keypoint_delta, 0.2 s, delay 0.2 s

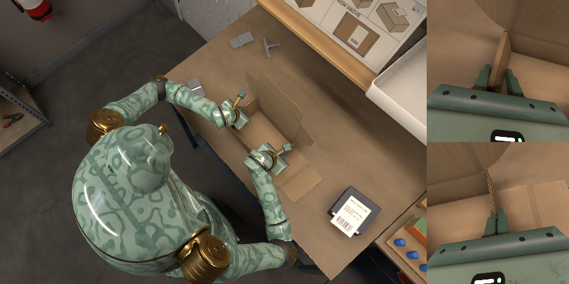R 118 1199 385, 48 80 37, 62 -1 -78, 3. L -22 1186 560, 33 83 44, 66 12 -74, 34. Base. Camera 1225, -11 93 35, 99 12 0

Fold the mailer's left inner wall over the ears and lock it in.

R501508499500499500494499507 L497504506477497523522505472 B500500500
